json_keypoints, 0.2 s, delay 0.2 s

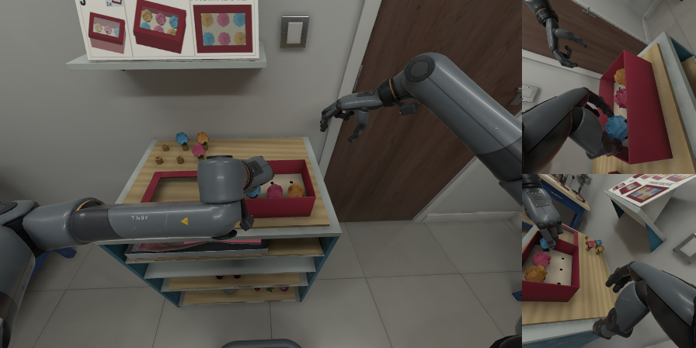R 620 -244 201, 9 15 -99, 53 83 17, 66, tips 17 5 123, 27 88 125, 6 88 125, -13 40 66. L 498 9 116, 44 24 -86, -58 81 -7, 25, tips 17 -18 124, 26 -74 125, 6 -45 63, -14 -43 56. Base. Head -2 45. Camera 132 -3 522, 71 -2 -71, -3 -100 0
{"right": {"points": [610.2, -261.9, 318.8, 597.8, -279.6, 193.2, 643.0, -208.3, 207.9], "thumb": [16.5, 5.5, 123.4], "index": [27.3, 87.7, 124.5], "middle": [5.6, 87.6, 124.9], "ring": [-13.1, 40.4, 66.4]}, "left": {"points": [445.3, -19.5, 219.7, 485.3, 27.3, 114.3, 511.4, -8.8, 117.6], "thumb": [17.1, -18.3, 123.9], "index": [26.0, -74.0, 125.0], "middle": [5.6, -45.1, 63.1], "ring": [-13.6, -42.9, 56.3]}, "base": [0.0, 0.0, 0.000], "head": [-0.034, 0.785]}

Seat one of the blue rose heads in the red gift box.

{"right": {"points": [610.1, -262.0, 318.7, 597.8, -279.6, 193.2, 642.9, -208.5, 207.9], "thumb": [16.6, 5.9, 123.4], "index": [27.3, 87.3, 124.5], "middle": [5.6, 87.2, 124.8], "ring": [-13.3, 40.3, 65.9]}, "left": {"points": [445.4, -19.7, 199.4, 489.8, 20.9, 94.5, 507.1, -3.0, 96.7], "thumb": [19.1, -29.5, 122.5], "index": [25.0, -63.1, 123.0], "middle": [5.6, -45.2, 63.2], "ring": [-13.5, -42.9, 56.2]}}
